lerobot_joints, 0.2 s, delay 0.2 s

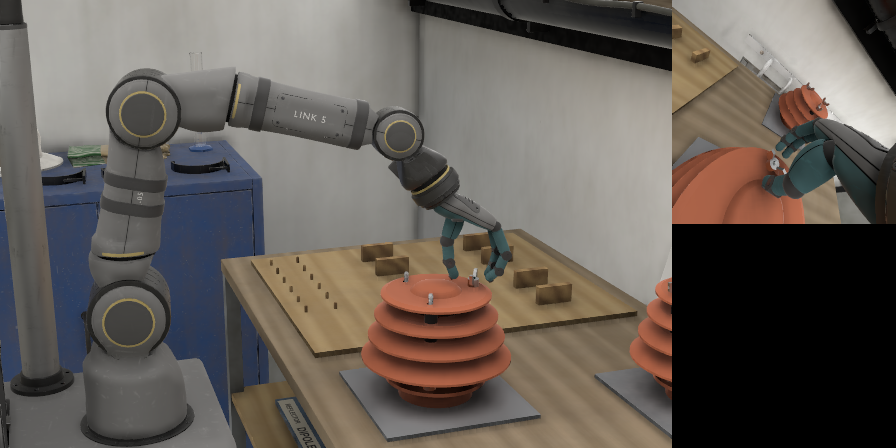R joints 7 1 -4 103 -5 41 8, 502 -80 173, -2 1 -100, 96 -28 -2, 34, tips 13 16 104, 20 63 105, 6 63 106. Torso joints 472. Base. Camera -31 -1295 628, 26 92 -28, 96 -28 -1
{"j1.pos": 6.6, "j2.pos": 0.7, "j3.pos": -4.2, "j4.pos": 103.2, "j5.pos": -4.5, "j6.pos": 40.6, "j7.pos": 8.0, "grip.pos": 42, "thumb_x.pos": 12.8, "thumb_y.pos": 15.9, "thumb_z.pos": 104.3, "index_x.pos": 20.5, "index_y.pos": 62.7, "index_z.pos": 105.4, "middle_x.pos": 5.9, "middle_y.pos": 62.6, "middle_z.pos": 105.6, "t1.pos": 472.4, "forward.pos": 0.0, "left.pos": 0.0, "turn_left.pos": 0.0}

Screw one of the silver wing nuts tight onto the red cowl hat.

{"j1.pos": 0.8, "j2.pos": 4.2, "j3.pos": -1.0, "j4.pos": 99.3, "j5.pos": -32.6, "j6.pos": 53.6, "j7.pos": 60.8, "grip.pos": 43, "thumb_x.pos": 12.8, "thumb_y.pos": 16.0, "thumb_z.pos": 104.2, "index_x.pos": 20.4, "index_y.pos": 62.8, "index_z.pos": 105.4, "middle_x.pos": 5.9, "middle_y.pos": 62.6, "middle_z.pos": 105.6, "t1.pos": 472.4, "forward.pos": -0.1, "left.pos": 0.1, "turn_left.pos": 0.0}
